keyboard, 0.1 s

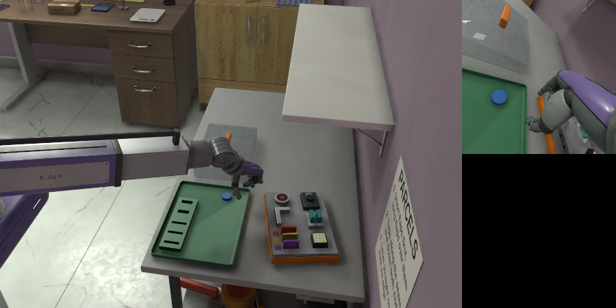R 47 930 1075, 7 100 -7, 64 0 77, 29, tips 15 14 122, 15 81 123, 6 36 87, -9 32 78, -18 32 70. Base. Camera 997, 0 59 80, 100 0 0

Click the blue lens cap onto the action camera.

> a13 f4 w8 i1 e2 j1 x1
